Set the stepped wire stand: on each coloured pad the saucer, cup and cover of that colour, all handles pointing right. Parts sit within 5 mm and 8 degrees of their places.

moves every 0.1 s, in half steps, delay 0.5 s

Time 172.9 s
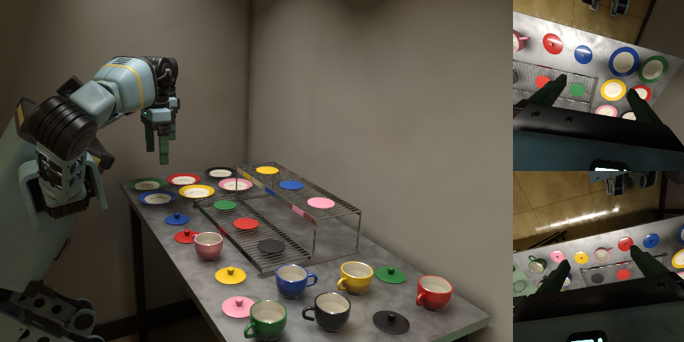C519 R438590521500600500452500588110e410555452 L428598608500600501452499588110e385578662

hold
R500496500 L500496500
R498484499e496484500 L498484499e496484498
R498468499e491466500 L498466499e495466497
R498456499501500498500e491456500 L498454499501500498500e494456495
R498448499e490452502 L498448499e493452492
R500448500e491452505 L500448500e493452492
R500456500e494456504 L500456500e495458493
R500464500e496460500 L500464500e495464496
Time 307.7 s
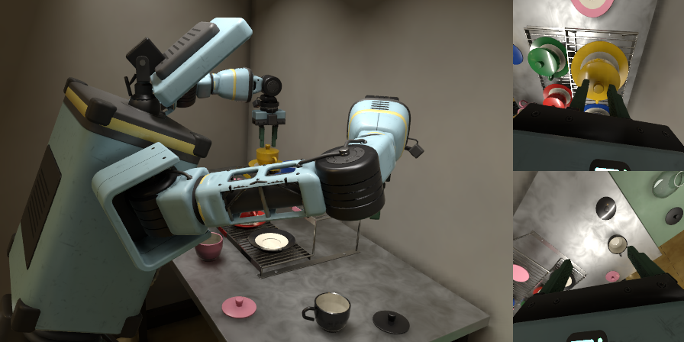C519 R566605477500600499494499400100e538563405 L515610634501600500595500531034e441556608

R463580471502538501500 L435528533519478478500e387532541
R464578469500536500500 L432538531520478476500e389538533
R467570471500532500500 L432542530518478476500e394554527
R473560478500528500500 L432546531518478476500
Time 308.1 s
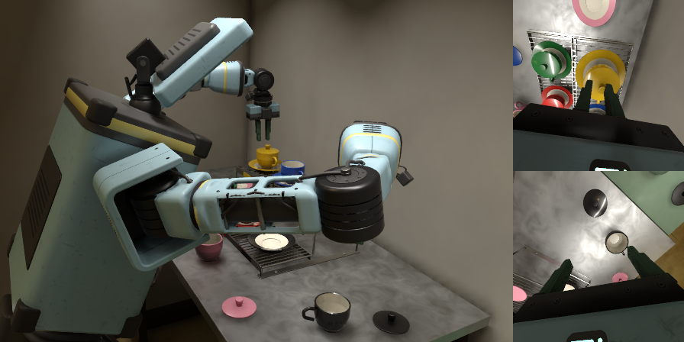C519 R559620471500600500469500405100e536569396 L508606637507599509592490539023e426553614

R481542484500520500500 L431544533518480473500
R489524490500512500500 L432544530518480473500
R494510495500506500500 L432544530515480474500
R498504499 L435542529515482474500
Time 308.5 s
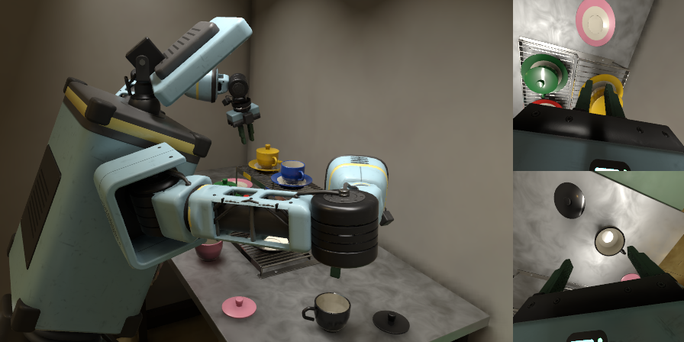C519 R551637464500600500444500417100e533575389 L493612644521594526581468550023e402562621

L446534525513486477500
L456528521509488482500
L469518514506492487500
L480512508504496491500
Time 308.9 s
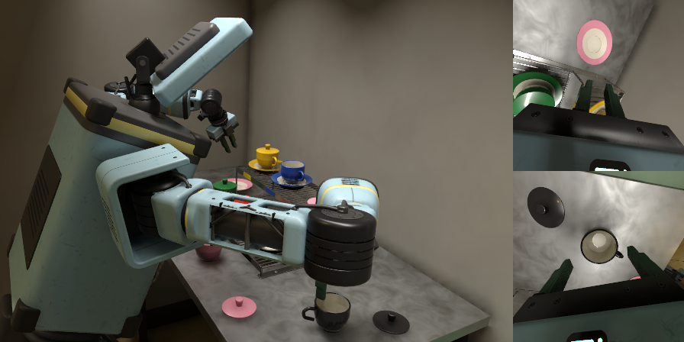C519 R547645461500600500433500425100e532578386 L478622651534584542563446556023e379575621

hold
hold
hold
R500508500
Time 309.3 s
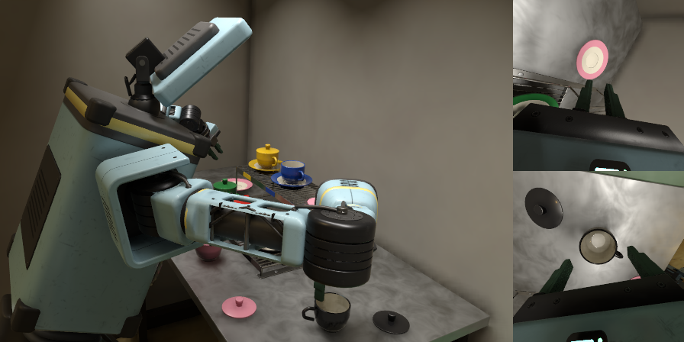C519 R547645461500600500433500426100e532578386 L467629656542574553548433557023e366583617

R501516498
R501528498
R501536498500502500500
R500544500
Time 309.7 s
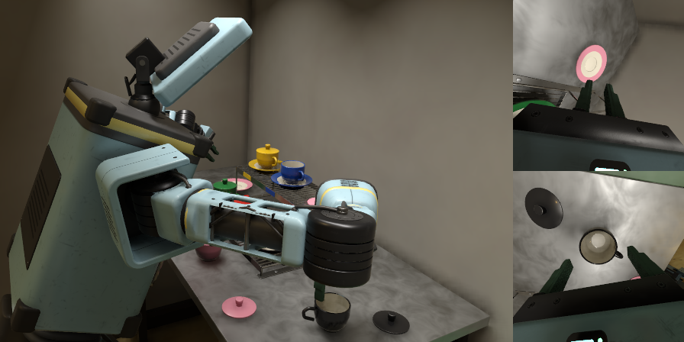C519 R547645461500600500433500426100e532578386 L465630657544572554545431556023e365584616

R502548501
R502542501
R500532500500500500460
R500522500500500500460 L498500499
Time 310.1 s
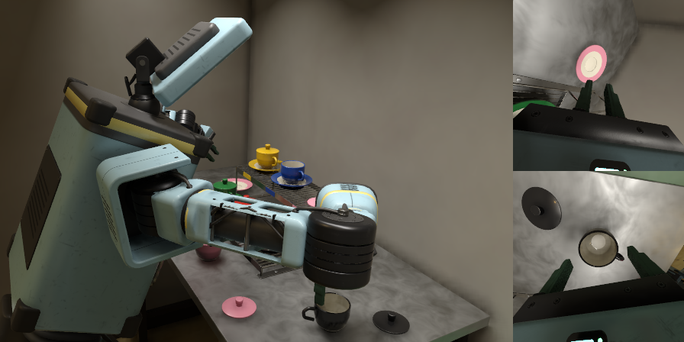C519 R547650461500600500433500426100e532580387 L465630657543572554545431556023e365584616

R501512498500500500460
R500504500500500500460
R500502500500500500490
R500502500500500500490
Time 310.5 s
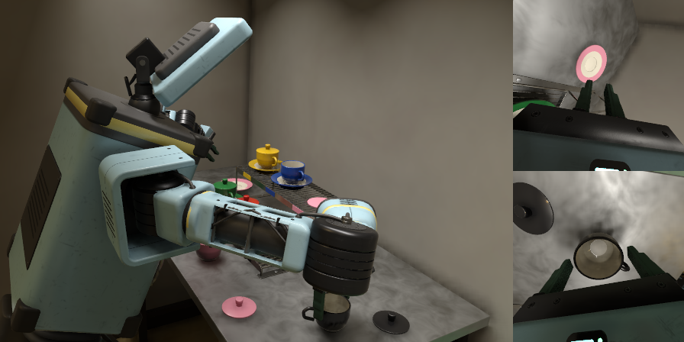C519 R547659461500600500433500426100e533584388 L465630657543572554545431556023e365584616

R500502500500500500490
hold
hold
R500494500
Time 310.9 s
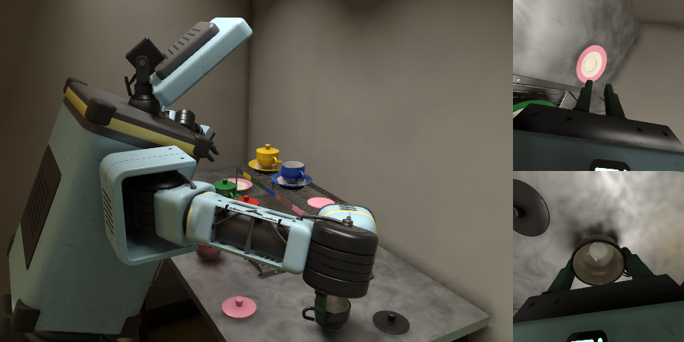C519 R547661461500600500433500426080e533584388 L465630657543572554545431556023e365584616

R499486502
R498474508500494500500
R494470517500488500500e506480510
R487470531500480500500
R484472543500472500500
R480476550500466500500
R480482555500464500500
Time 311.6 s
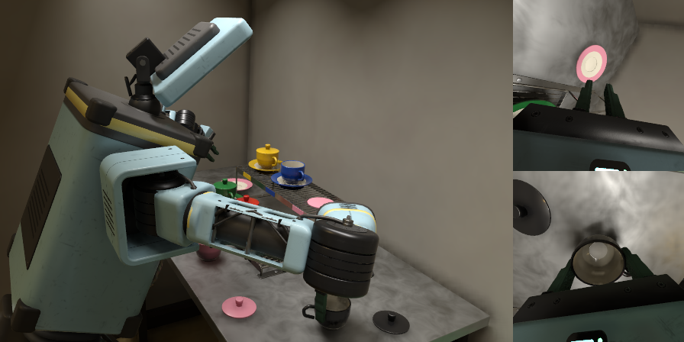C519 R547658461500600500434500425080e533583388 L465630657543572554545431556023e365584616

R479484557500462500500
R479484557500462500500
R478486556500462500500
R478486556500462500500
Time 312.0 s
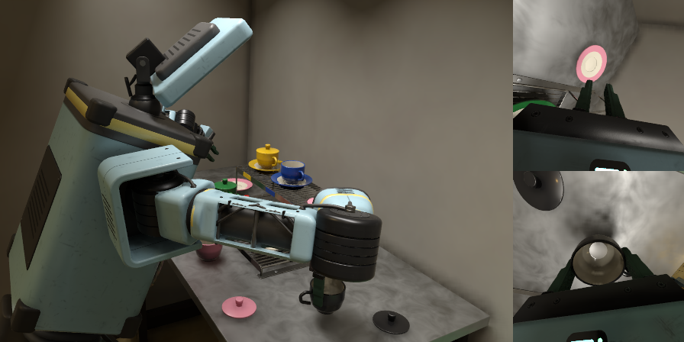C519 R544653470500600500450500413080e537580395 L465630657543572554545431556023e364584616

R480484555500462500500e512486557
R479484557500462500500e511484556
R479484557500462500500e509488560
R478486554500462500500
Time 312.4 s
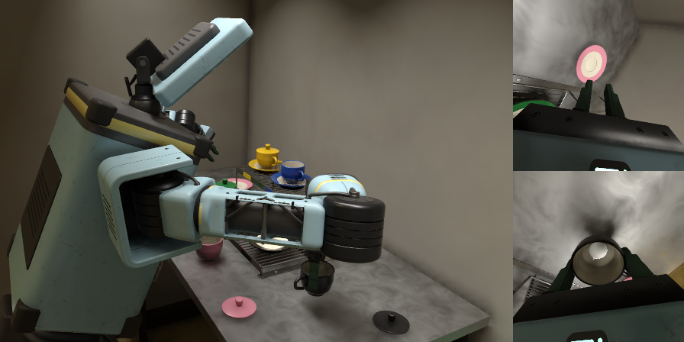C519 R539650482500600500477500403080e541579407 L465630657543572554545431556023e365584616

R478482556502462501500
R479482557502462501500
R479486557500462500500
R479486557500462500500
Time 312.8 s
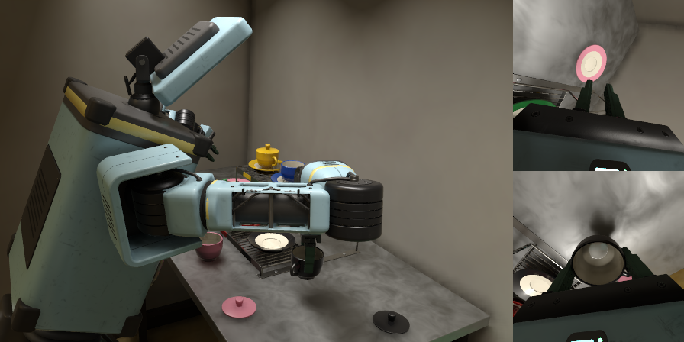C519 R534647494500600499506499400080e543576420 L465630657543572554545431556023e365584616

R478484554500462500500e495492560
R478486554500462500500e493490561
R478488556500462500500e491494560
R478490556500462500500e489500559
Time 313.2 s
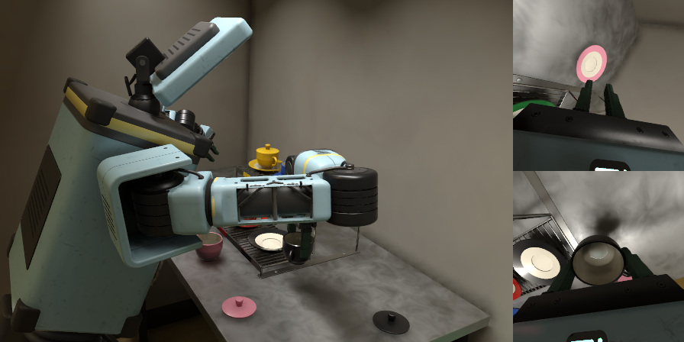C519 R529643506500600500535500406080e544576432 L465630657543572554545431556023e365584616

R480494555500462500500e487502558
R480494555501464498500e486498551
R478494556503464499500e484498552
R478494554500462500500
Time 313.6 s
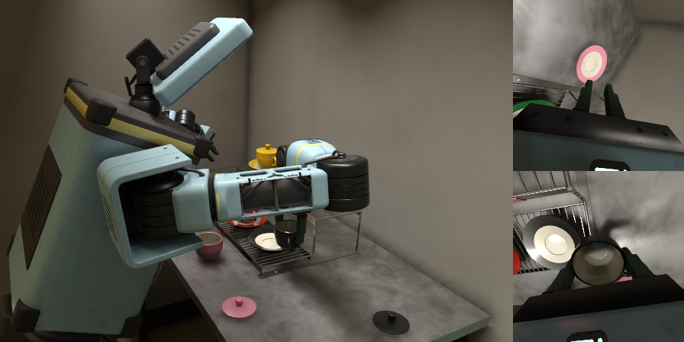C519 R525640519500600500561500421080e543574445 L465630657543572554545431556023e365584616

R481496549500466500500
R484498541500472500500
R490498531500480500500
R493498519500488500500
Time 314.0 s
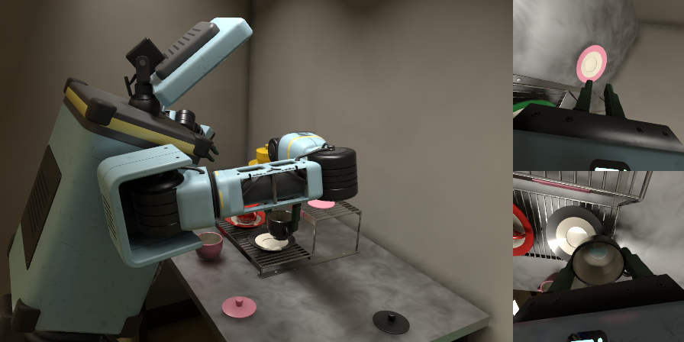C519 R520639531500600500581500441080e539574457 L465630657543572554545431556023e365584616

R497498507500494500500
hold
hold
R499506497
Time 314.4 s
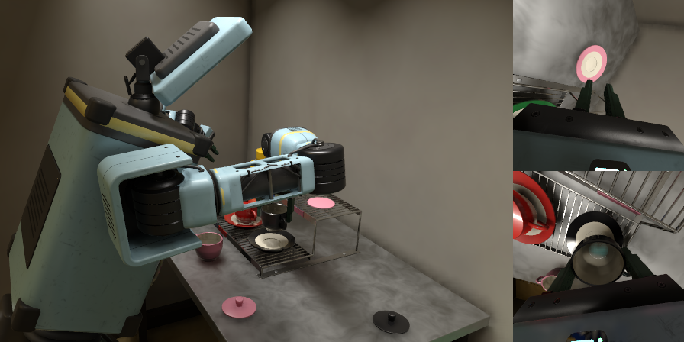C519 R516639540500600500592500460080e536575466 L465630657543572554545431556023e365584616

R499514497
R499524497
R497530496
R497536496
R497536496e502514501
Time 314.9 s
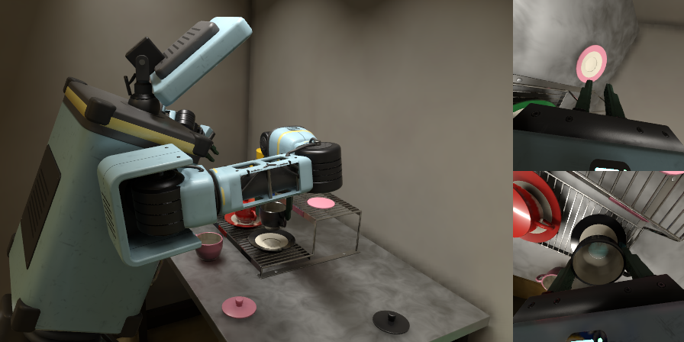C519 R516639541500600500593500463080e535576467 L465630657543572554545431556023e365584616

R499530497e501510498
R498520499e500510500
R500508500e500504500
R500510500500500500522e500504500
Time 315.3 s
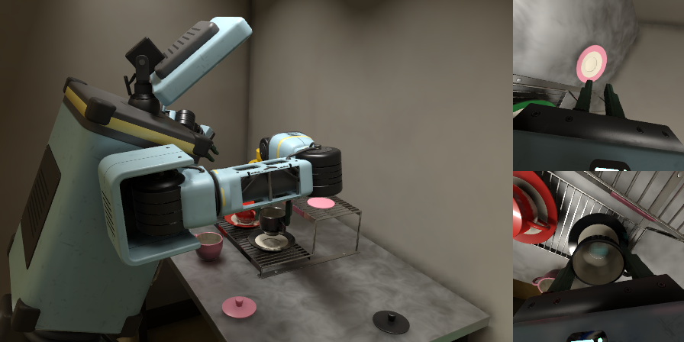C519 R515645540500600500593500462080e536580467 L465630657543572554545431556023e365584616

hold
hold
hold
hold
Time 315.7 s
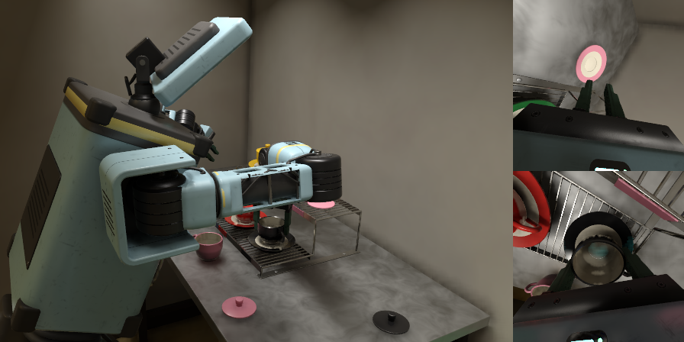C519 R515651540500600500593500462080e536582467 L465630657543572554545431556023e365584616

hold
R500490500 L502510501503500499500
R500478500 L504524500504500497500
R501462498 L509546500505500494500
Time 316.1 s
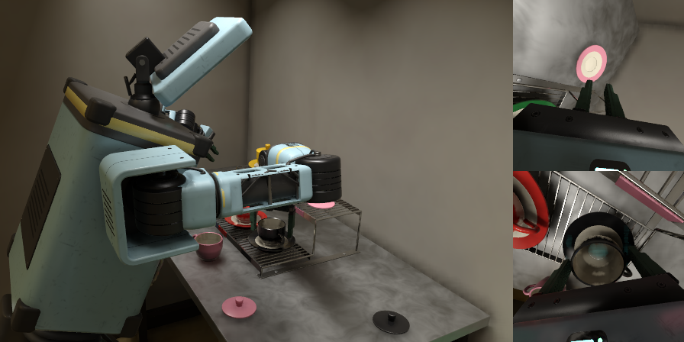C519 R515651540500600500593500462102e536582467 L465630657543572554545431556023e365584616

R505450494499502502500 L512562499509500491500
R516448481499510502500 L512568499511500492500
R529456467500518500460 L512564497511500492500
R543472452500526500460e519478447 L511550496508500493500
R554486439500532500460e521484433 L505532498506502496500
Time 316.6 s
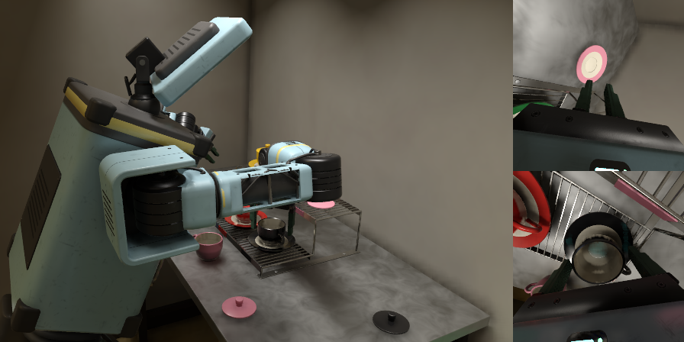C519 R515648540500600500593500462102e536579466 L466634657545570555544429555023e365584616

R563496430500536500460e521494424 L503514499
R565498429500536500472e518498422
R564502427500538500500e514500420 L500502500
R564502427500538500500e510500425
